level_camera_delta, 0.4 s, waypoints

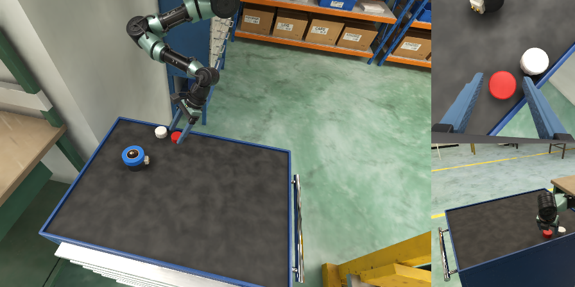R -105 619 526, -44 87 -25, -49 0 87, 60. Camera 651, 5 78 62, 100 -6 0

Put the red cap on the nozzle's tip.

R500513500500501500500
